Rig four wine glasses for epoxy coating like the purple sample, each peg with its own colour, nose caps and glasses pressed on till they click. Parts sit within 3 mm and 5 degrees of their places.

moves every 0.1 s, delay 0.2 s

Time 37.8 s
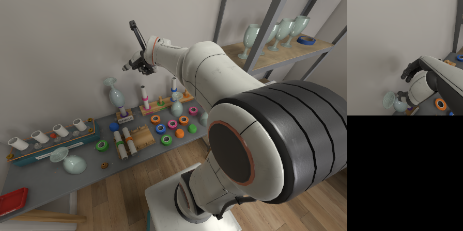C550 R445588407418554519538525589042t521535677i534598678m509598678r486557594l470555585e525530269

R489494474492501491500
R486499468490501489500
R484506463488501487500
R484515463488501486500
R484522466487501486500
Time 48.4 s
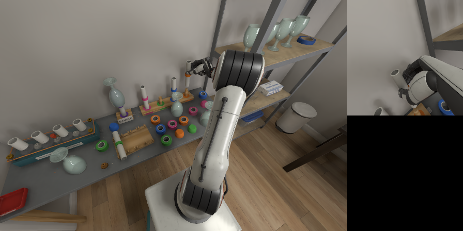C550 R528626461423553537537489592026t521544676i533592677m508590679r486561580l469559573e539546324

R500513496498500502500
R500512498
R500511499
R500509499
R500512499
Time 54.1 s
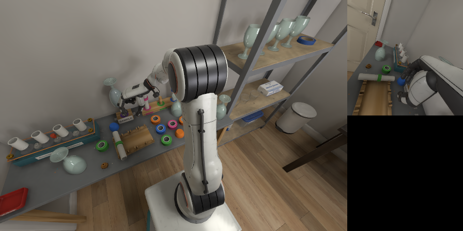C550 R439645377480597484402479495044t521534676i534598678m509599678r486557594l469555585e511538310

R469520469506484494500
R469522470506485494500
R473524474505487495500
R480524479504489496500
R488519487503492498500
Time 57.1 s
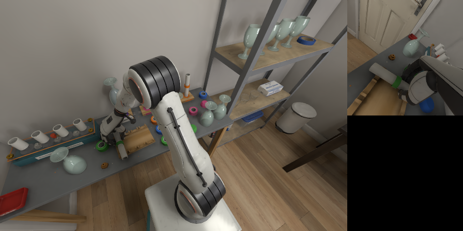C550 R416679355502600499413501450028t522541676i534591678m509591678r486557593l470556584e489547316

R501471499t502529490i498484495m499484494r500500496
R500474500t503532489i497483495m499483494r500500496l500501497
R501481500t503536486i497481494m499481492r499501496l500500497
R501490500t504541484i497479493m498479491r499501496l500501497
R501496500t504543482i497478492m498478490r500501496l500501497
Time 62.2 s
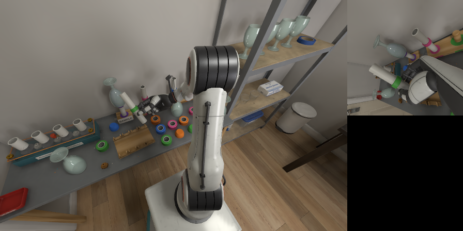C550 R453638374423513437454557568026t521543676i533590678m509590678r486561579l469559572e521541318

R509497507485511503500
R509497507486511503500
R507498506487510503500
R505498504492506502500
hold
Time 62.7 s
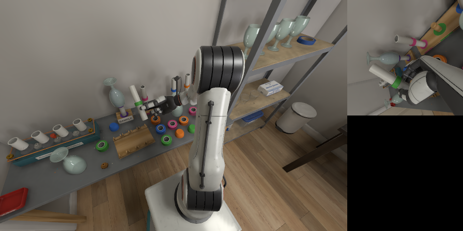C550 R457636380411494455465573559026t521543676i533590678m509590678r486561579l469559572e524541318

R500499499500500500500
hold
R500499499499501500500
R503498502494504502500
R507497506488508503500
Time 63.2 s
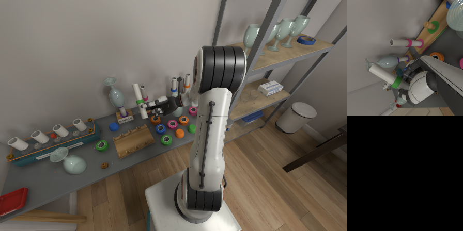C550 R458635381409489461467577555026t521543676i533590678m509590678r486561579l469559572e525541318

R508497507486511504500
R508497507486511504500
R507497507485510505500
R507497507485510505500
R507497507485510505500
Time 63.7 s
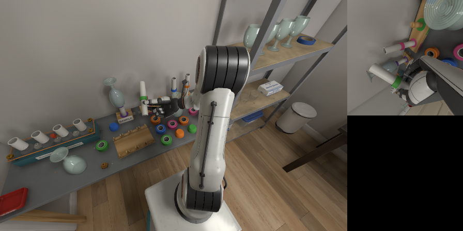C550 R461633386405476481470586541026t521543676i533590678m509590678r486561579l469559572e526541318

R507497507485510505500
R506497508486510506500
R506497507486510506500t503541483i497479492
R506496507485510506500
R506496508485509506500
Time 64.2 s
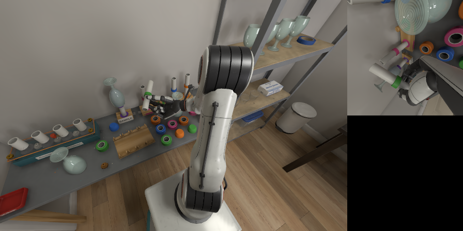C550 R465631392407464508467592521026t521543676i533590678m509590678r486561579l469559572e527540316

R505497508486509507500
R505497508486509507500
R505496508486509507500
R505496509486509508500
R504496509486509508500
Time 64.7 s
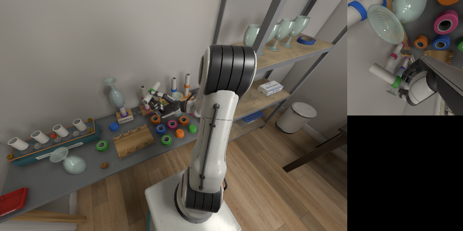C550 R468630398416459535457590502026t521543676i533590678m509590678r486561579l469559572e527539314

R504496509486509508500
R504496509486508509500
R504496510486508509500
R503496510487509509500
R503496510487509509500
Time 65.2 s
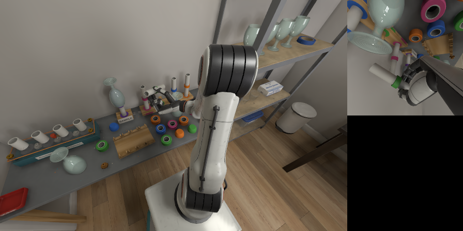C550 R471628405431460560442580486026t521543676i533590678m509590678r486561579l469559572e527538312

R504496511487508510500
R504496512487508510500
R503496512487508510500
R502496512487508511500
R503496513487508511500
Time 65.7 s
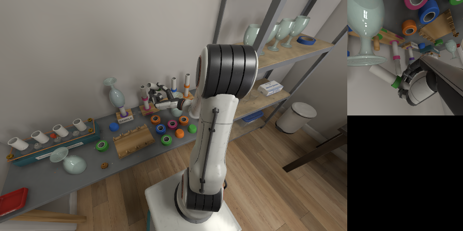C550 R474626413449467579426563479026t521543676i533590678m509590678r486561579l469559572e525537310

R503496514488508511500
R502496514488508511500
R501497514488508512500
R501496515488507512500
R501497516488507512500
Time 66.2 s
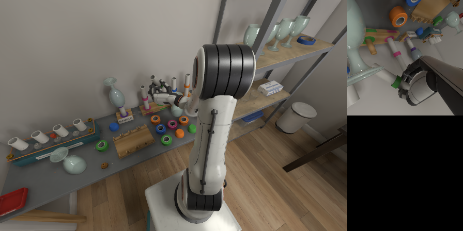C550 R476626422468479593411540478026t521543676i533590678m509590678r486561579l469559572e523536309

R501497517489507513500
R499498517490507512500
R498499517490507512500
R498500515491506511500
R497500512494505508500
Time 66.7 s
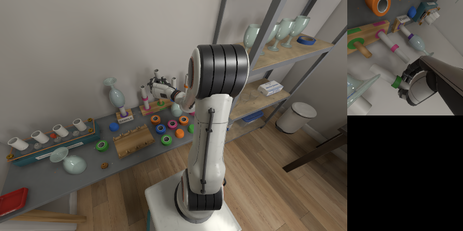C550 R477625432485495599402513485026t521543676i533590678m509590678r486561579l469559572e521537310

R498500508496503506500
R499499503498501503500
R500499500499501501500
hold
hold
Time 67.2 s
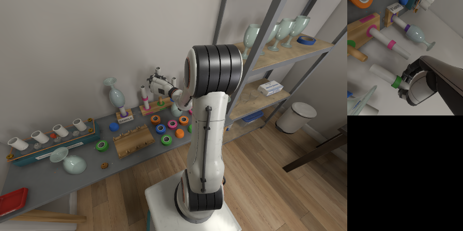C550 R476626437491503600400500491026t521543676i533590678m509590678r486561579l469559572e520538313

R499504496
R498509493499500500500
R498514494
R500515497500500501500
R501513499
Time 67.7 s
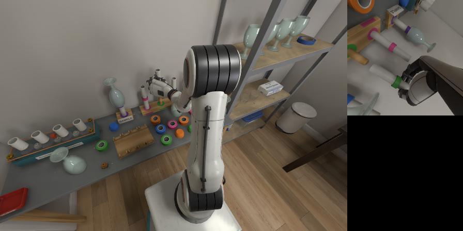C550 R475629436492504600400500492026t521543676i533590678m509590678r486561579l469559572e519538313

R501511500
R501512500
R500515499
R500520499
R501526499
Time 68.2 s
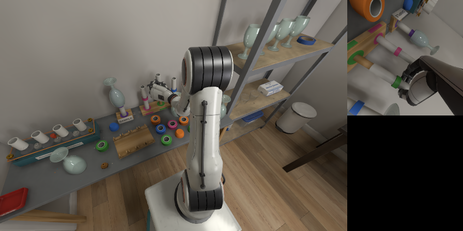C550 R475637436492504600400499492026t521543676i533590678m509590678r486561579l469559572e519542320

R501526499
R501522499
R500515499
R500510499
R500504499t504541483i498480493m498477489
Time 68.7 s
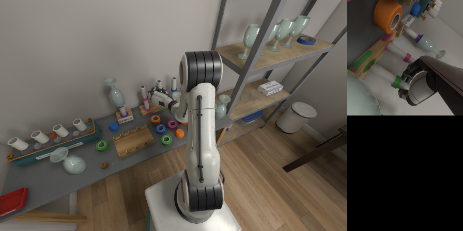C550 R475650436492504600400499492026t521543676i533590678m509590678r486561579l469559572e518549330

hold
hold
R501500498t502522493i498490497m500488495
R501499498t500501500i499500500m501500500
Rt500499500i500501500m501501500
Rt500499500i500502500m500501500
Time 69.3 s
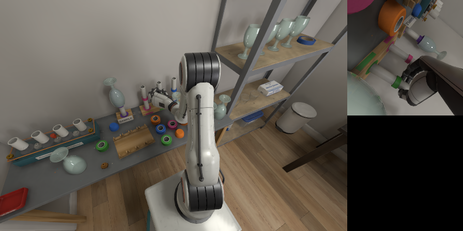C550 R475652436492504600400499492027t521542676i534590678m508590678r486561579l469559572e517550332

Rt500499500i500502500m500502500
R500498499t500498500i500502500m500502500
R500492499t500492500i500509500m500509500r500500504l501498505
R500485499m500508500r500498505l500498505
R501474499t501495500i500505500m500505500r500497510l501497508
R501466499l500499505
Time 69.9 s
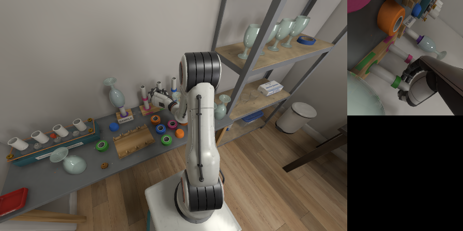C550 R475650435492504600400499492036t521537676i534595678m509595678r486560580l469559573e518549331

R501466496500498499500r500500505l500500504
R502472493500495498500t500497501i500503500m500503500r500500503l501500502
R504479486501490496500t500492501i500509500m500509500r500500503l501500502
R504485479502486494500t500487500i500514500m500514500r500500503l501500502
R502490476502484494500t500487500i500513500m500513500r500500502l500500502
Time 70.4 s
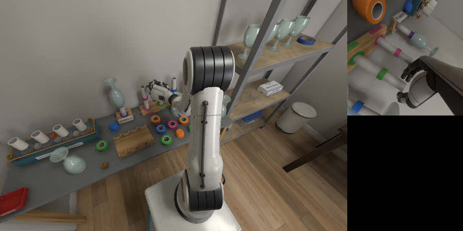C550 R476635434488505599401501488048t521532676i534601678m509601678r486558590l469557581e520541318

R500493476502482493500r500499502
R498496477502482493500r500499501l501499501
R497497479503482493500l501499501
R495498480503482493500
R494499480503482493500
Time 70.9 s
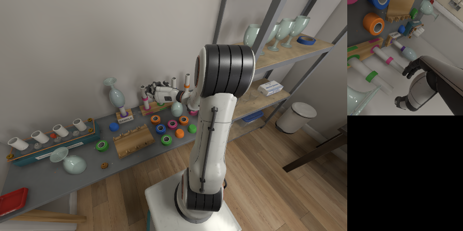C550 R475630421460505591410514460078t521517677i534616678m509616678r486557594l469556584e525537311

R493499481503483493500
R492500482503483492500
R491500483503483492500
R491501483504482493500
R491501484504482493500
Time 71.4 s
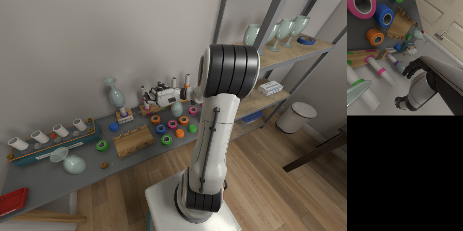C550 R470630410434508575430529435079t521516677i534616678m509617678r486557594l470555584e526537311

R490502485504482493500
R489501485504482493500
R489502485505483492500
R489502486505483492500
R489502486505483493500
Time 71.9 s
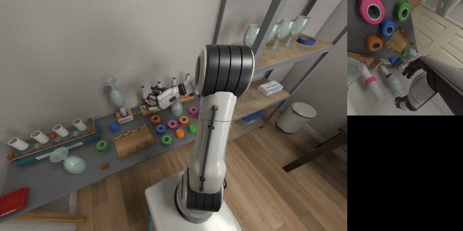C550 R464631400415514550460543419079t521516677i534616678m509617678r486557594l470555584e525538313

R489502487505483493500
R488502486505483493500
R488502487506483493500
R488503487506483493500
R487503487506483493500
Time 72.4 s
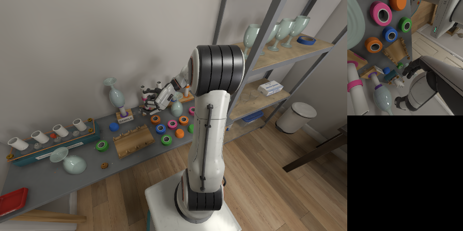C550 R458633391406524523493555416079t521516677i534616678m509617678r486557594l470555584e521539315

R487503488506484493500
R487502488506484494500
R487502487507484494500
R487503487507484494500
R487503488508484494500
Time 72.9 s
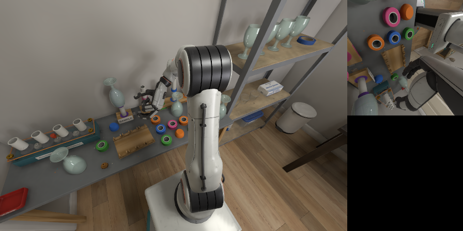C550 R451636383406535497526563427079t521516677i534616678m509617678r486557594l470555584e516540316

R487503488508484494500
R487503488508484494500
R486503488508484494500
R486503488508484494500
R486504487508484494500
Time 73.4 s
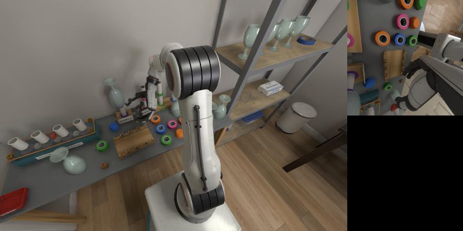C550 R444639375416548475554567449079t521516677i534616678m509617678r486557594l470555584e509540315

R485504487508484495500
R485504488509485495500
R485504488509485495500
R485504487509484495500
R485505487509484496500
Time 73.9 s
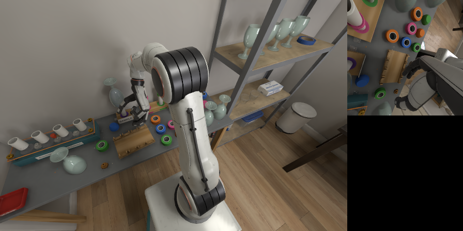C550 R437642368432562460572566479079t521516677i534616678m509617678r486557594l470555584e503540312

R485505488509485496500
R485505487509485496500
R484505487510485496500
R484505487510485497500
R484506487510485497500
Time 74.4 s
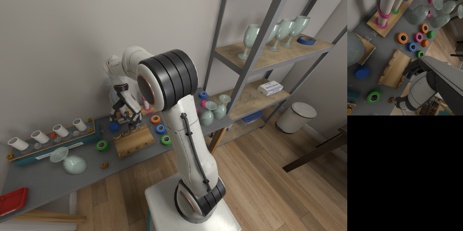C550 R429646362452574453579560514079t521516677i534616678m509617678r486557594l470555584e497540307

R484507487510485497500
R484507487510484497500
R484507488509485497500
R483507488509485498500
R483508488510485498500
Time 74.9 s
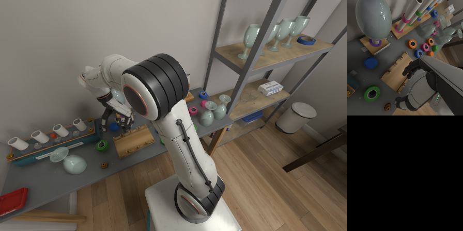C550 R421650355471586457573549548079t521516677i534616678m509617678r486557594l470555584e492539301

R483508488511485498500
R482509488511484499500
R482510489510485499500
R482511489510485499500
R481512490510485499500
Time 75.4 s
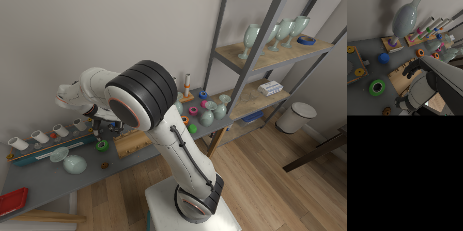C550 R411656350487594468556533576079t521516677i534616678m509617678r486557594l470555584e487540296

R481512491511485499500
R480514493511484499500
R480514495510485500500
R481515498510486500500
R482514500509487500500
